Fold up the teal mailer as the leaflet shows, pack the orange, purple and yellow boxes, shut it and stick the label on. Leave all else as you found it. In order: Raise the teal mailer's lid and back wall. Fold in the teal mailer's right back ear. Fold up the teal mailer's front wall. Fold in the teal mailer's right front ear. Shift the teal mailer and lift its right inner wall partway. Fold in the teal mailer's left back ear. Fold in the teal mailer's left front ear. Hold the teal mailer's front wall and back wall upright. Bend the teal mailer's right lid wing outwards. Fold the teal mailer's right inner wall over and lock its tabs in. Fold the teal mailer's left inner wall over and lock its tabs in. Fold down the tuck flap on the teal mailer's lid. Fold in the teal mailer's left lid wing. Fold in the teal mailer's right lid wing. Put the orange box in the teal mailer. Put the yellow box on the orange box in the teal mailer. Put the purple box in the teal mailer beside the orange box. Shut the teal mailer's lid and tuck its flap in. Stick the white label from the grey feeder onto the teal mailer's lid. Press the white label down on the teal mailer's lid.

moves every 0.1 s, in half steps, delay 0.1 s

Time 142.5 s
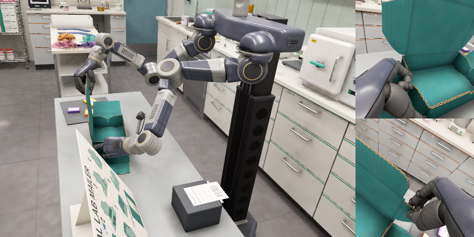C527 R412624537516596479412505452000t516537624i524549625m506549624r490543556l478542551e477619599 L450658490482565574598508516085t515512622i521458564m497366618r490462559l476426609e501589516

hold
Rt502527488i495484492m499489494
Rt500510497i498494498m500496498
Rt500499500i500501500m500501500
Rt500498500i501502500m499502500
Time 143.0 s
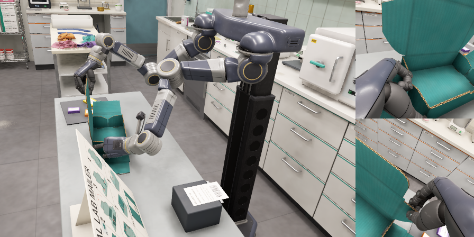C527 R412624537516597479412505453000t516537624i523550625m507549624r490543556l478542551e477619599 L450658490482565574598508516085t515512622i521458564m497366618r490462559l476426609e501589516

Rt500497499i500503499m499503499
Rt499497500i500504500m500504500
Rt499489500i501516501m500515501r500498503l501498503
Rt498481500i501520500m500520501r500497504l500499503
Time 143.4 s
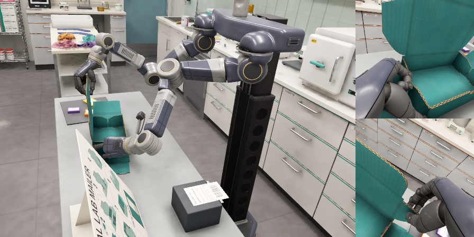C527 R412624538516597480412505453005t517533624i524553625m506552624r490543556l478542551e477619599 L450658490482565574598508516085t515512622i521458564m497366618r490462559l476426609e501589516

Rt499481500i500516500m500517501r500498506l501498505
Rt499493500i499508500l500499503
Rt500503500r500500502
Rt500506500r500500502l500500502
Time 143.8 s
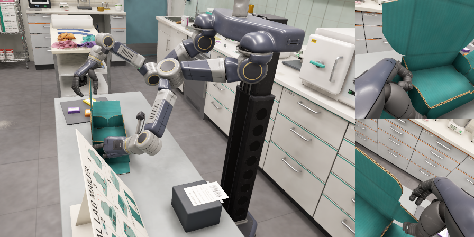C527 R412624538516597480412505453043t515514624i524572625m506572625r490540562l478540556e477619599 L450658490482565574598508516085t515512622i521458564m497366618r490462559l476426609e501589516

Rr500500502
Rr500500502
R502494499r500500502l501500502
R502474499r500500502
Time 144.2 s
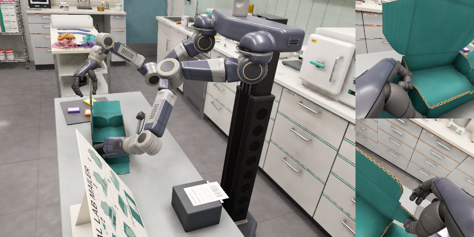C527 R412624538516597480412505453038t515520624i524573626m506573625r490540564l478540558e477619599 L450658490482565574598508516085t515512622i521458564m497366618r490462559l476426609e501589516

R501452502501498502500
R509450513500490506500
R519464528499480508500
R526484541501474513500
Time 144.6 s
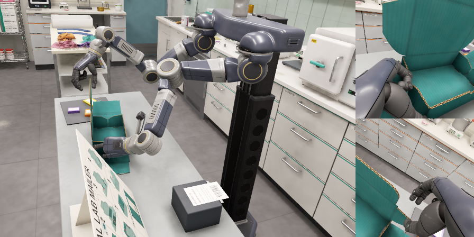C527 R413616539515597480413503450038t515520624i524573626m506573625r490540566l479540559e475615599 L450658490482565574598508516085t515512622i521458564m497366618r490462559l476426609e501589516

R528500544500470516500
R531508545499470514500
R531508545499470514500
R531508545500470516500
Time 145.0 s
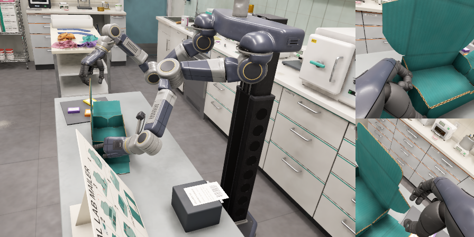C527 R418615549508598483426494433038t515520624i524573626m506573625r490540566l479540559e478620606 L450658490482565574598508516085t515512622i521458564m497366618r490462559l476426609e501589516

R528508542501472513500
R517504525501484507500
R507500508
hold
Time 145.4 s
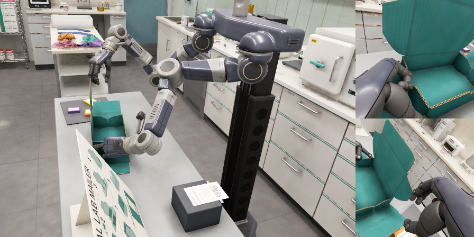C527 R423616557502599484440488421038t515520624i524573626m506573625r490540566l479540559e483625611 L450658490482565574598508517085t515512622i521458564m497366618r490462559l476426609e501589516

hold
R519516507501488510500
R536530517501476520500
R542540524500472521500
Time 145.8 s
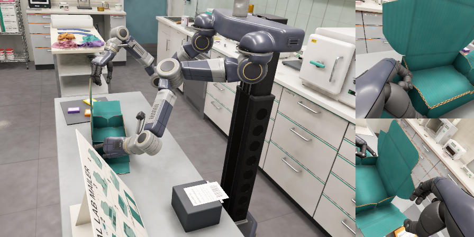C527 R426619559498599484446485417038t515520624i524573626m506573625r490540566l479540559e485626612 L450658490482565574598508516085t515512622i521458564m497366618r490462559l476426609e501589516

R539548530497474518500
R523564541489486509500
R502578554482498495500
R486584560478506484500
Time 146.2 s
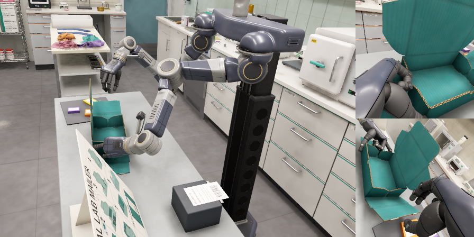C527 R432631567490597478460476412038t515520624i524573626m506573625r490540566l479540559e499636615 L450658490482565574598508516085t515512622i521458564m497366618r490462559l476426609e501589516

R479584555477510480500
R486570523477514480500
R497552487481516482500
R505524461488514486500
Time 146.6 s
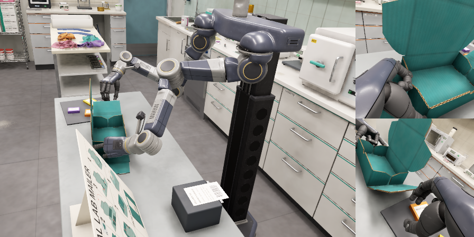C527 R429648574501592461449467420038t515520624i524573626m506573625r490540566l479540559e507641614 L450658490482565574598508517085t515512622i521458564m497366618r490462559l476426609e501589516

R512502450495508494500e513508494
R514480446503494503500e494498500
R512466447509480511500
R511464448512472514500
